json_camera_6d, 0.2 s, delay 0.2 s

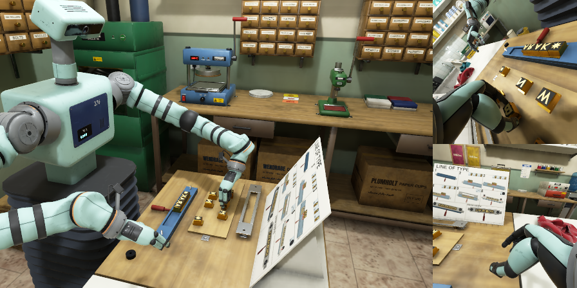R -145 246 754, 33 52 79, 84 22 -49, 22, tips 13 15 105, 13 64 105, 5 37 62. L 32 203 1035, -1 91 40, 43 -36 83, 18, tips 12 -18 104, 13 -61 105, 5 -36 62. Base. Camera 631, 1 -92 -40
{"right": {"position": [-0.145, 0.246, 0.754], "rotation": [0.430, -0.828, 0.361, 0.842, 0.223, -0.492], "gripper": 0.022, "thumb": [0.013, 0.015, 0.105], "index": [0.013, 0.064, 0.105], "middle": [0.005, 0.037, 0.062]}, "left": {"position": [0.032, 0.203, 1.035], "rotation": [-0.902, -0.184, 0.389, 0.431, -0.361, 0.827], "gripper": 0.018, "thumb": [0.012, -0.018, 0.104], "index": [0.013, -0.061, 0.105], "middle": [0.005, -0.036, 0.062]}, "base": [0.000, 0.000, 0.000]}

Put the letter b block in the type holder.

{"right": {"position": [-0.145, 0.246, 0.754], "rotation": [0.430, -0.827, 0.361, 0.842, 0.223, -0.492], "gripper": 0.022, "thumb": [0.013, 0.015, 0.105], "index": [0.013, 0.063, 0.105], "middle": [0.005, 0.036, 0.062]}, "left": {"position": [0.032, 0.203, 1.035], "rotation": [-0.903, -0.184, 0.389, 0.430, -0.361, 0.827], "gripper": 0.008, "thumb": [0.013, -0.024, 0.104], "index": [0.013, -0.051, 0.106], "middle": [0.005, -0.037, 0.062]}, "base": [0.000, 0.000, 0.000]}
